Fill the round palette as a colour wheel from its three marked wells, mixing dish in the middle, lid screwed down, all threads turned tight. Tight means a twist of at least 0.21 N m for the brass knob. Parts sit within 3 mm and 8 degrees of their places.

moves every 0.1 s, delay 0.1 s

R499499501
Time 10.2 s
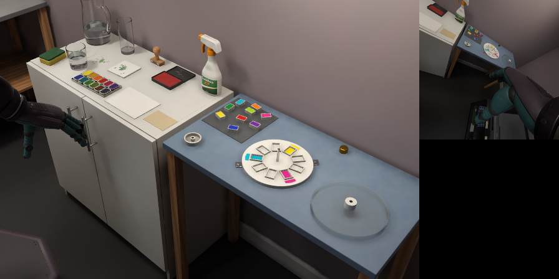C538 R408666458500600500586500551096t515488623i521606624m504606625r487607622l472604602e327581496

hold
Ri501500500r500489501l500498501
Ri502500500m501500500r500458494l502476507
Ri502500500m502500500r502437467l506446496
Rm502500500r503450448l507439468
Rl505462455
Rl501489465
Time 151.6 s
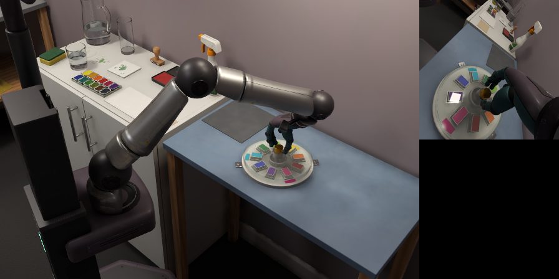C538 R549730533501600501423501564035t515522624i524572625m506572625r490540566l479539559e491651500

R499501499499453502500t500510500i500490500m500495500
R499501499499470501500
R499500499499485501500t500504500i500495500m500495500
Rt500498500i500501500m500495500
R499500500499507500500t500501500i500498500m500499500
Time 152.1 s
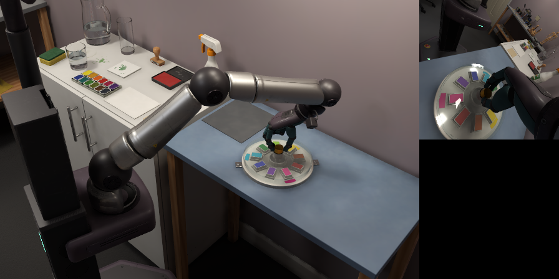C538 R549730533500600501403500525024t516526625i524566626m506566625r490540566l479539559e496658504

R499500500499524500500t500508498i499495499m500498499r500501499l500500499
R499500499500543500500t500512497i499493498m500497498r500500497l500500497e486481487
R499499499500558500500t500509498i499495499m500498499l501500497
R499499500500567500500t502509498i499495499m500497499r500500497
R499498500501571500500t503511498i499494499r500500497l501501498
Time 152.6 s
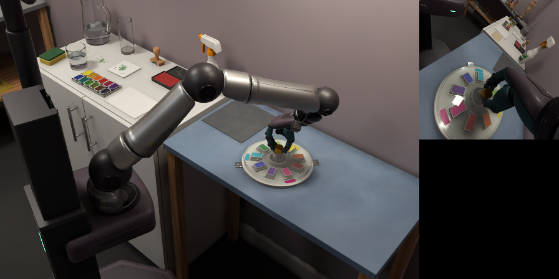C538 R549731533500600499434500575021t514528624i524564626m506565625r491540563l479539556e489650499

R499499500501572500500t503512497i499494498m500496499l500500498
R499499499501573500500t503514497i499493498r500500497l500500498e448462499
R499499499500573500500t503516496m500496499r500500497l500500498
R499498499500573499500m500496498l500501498
R499498500500569499500r499501498l500501498
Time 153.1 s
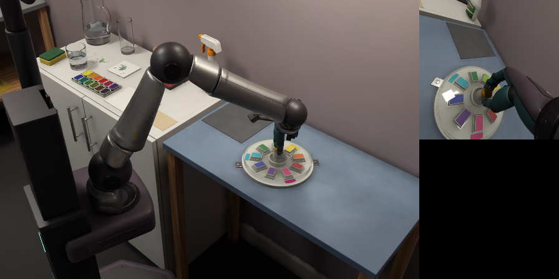C538 R549731533499600500532501595020t515528624i524563625m506564625r491540559l479540553e469635498

R499498500500563499500
R499499500500558499500
R499499500499551499500r500501499l500501499
R499499500499546499500
R499499500499542499500e472507551
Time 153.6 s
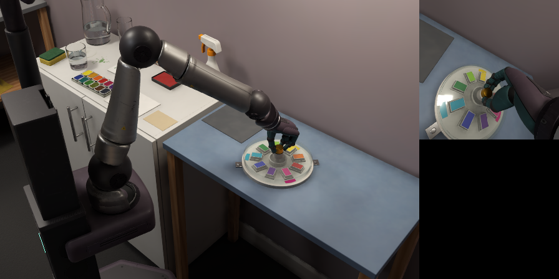C538 R549731532499600500591501541020t515529624i524564626m507565625r490541557l478542551e453630507

R500499500499541499500t504513496i499491497m499494498r500501499
R500499500499543499500
R500498500499539499500t502509497i499494498m500496499
R499498500499514499500t500503500i499499500m500499500
R499499500499485499500t499499500i499502500m501502500r500499501e507490478
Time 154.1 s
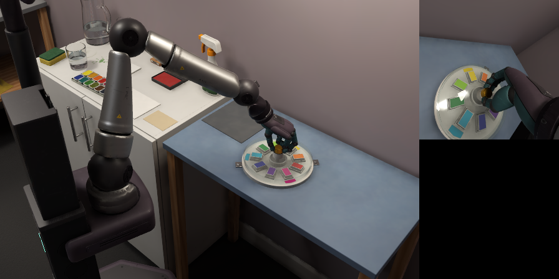C538 R549731533500600500599501489021t515528624i524564625m506565625r490542556l478542551e443637531

R500499499500466500500t500497500i500504500m500504500
R500498499500460500500t500495500i500507500m500506500l500500501
R500497500500460499500t500494500i500507500m500506500r500498503l500500503
R499496500500458499500t500496500i500504500m500503500r500499506l501498505e523492449
R500497500501454499500l500499503e526499459
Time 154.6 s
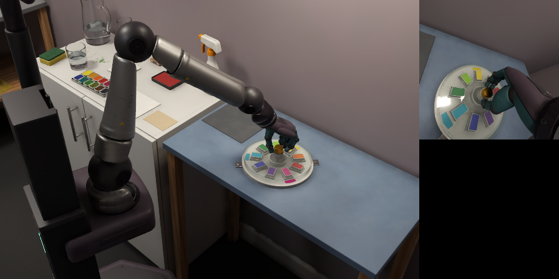C538 R549731532499600499592501540035t515522624i524572625m506572625r490540560l478541554e453630508

R500497500501449499500m500500501l500499502
R501498500502442499500r500500502l500500502
R500497500502436499500r500500502
R500498500502431500500r500500502l500500502
R500499500502428500500r500500502
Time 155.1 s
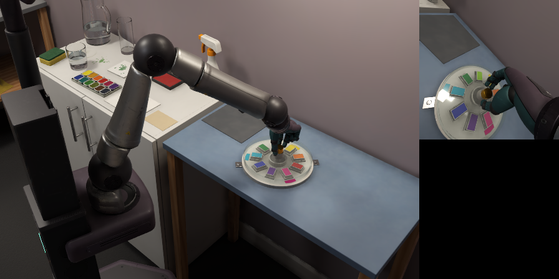C538 R549730533500600499533501594035t515522624i524572625m506572626r490540565l478540558e468634497

R499500499501427501500
R499500498501427501500l501499502e554539504
R499500497500427501500
R499500498500427501500l500499501
R499500499499432501500
